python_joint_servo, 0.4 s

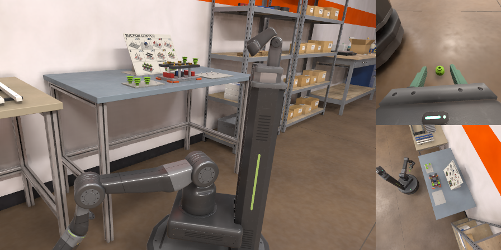R joints -31 98 46 42 75 29, 410 323 116, -71 32 -63, 41 91 0, 58. Torso joints 37. Base. Camera -16 1001 1153, 13 -94 -33, -99 -15 5
arm.servo_j([-0.546, 1.715, 0.810, 0.725, 1.312, 0.511])
arm.gripper.move(0.058)
torso.move(0.037)
base.move(0.000, 0.000, 0.000)

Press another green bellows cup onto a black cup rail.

arm.servo_j([-0.547, 1.697, 0.828, 0.725, 1.311, 0.511])
torso.move(0.023)
